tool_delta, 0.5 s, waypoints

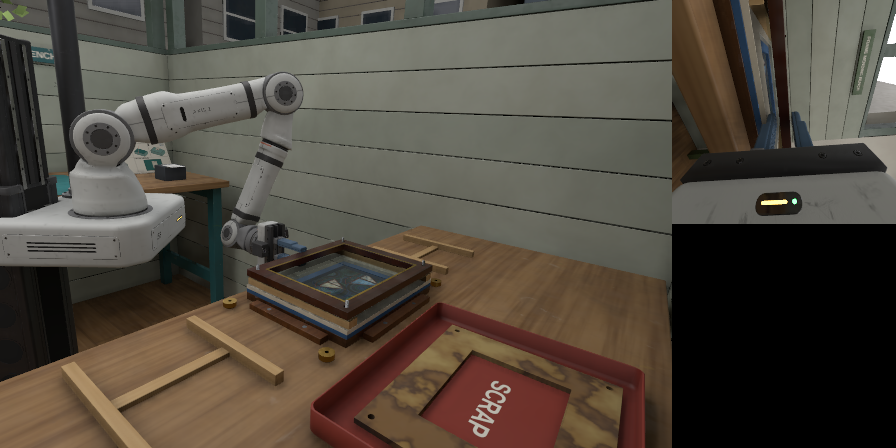R -65 296 819, 77 -1 -63, 0 -100 2, 22. Base. Camera 351, 1 26 97, 100 -5 0

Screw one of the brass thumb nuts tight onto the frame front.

R549526467524501501516 B500500500
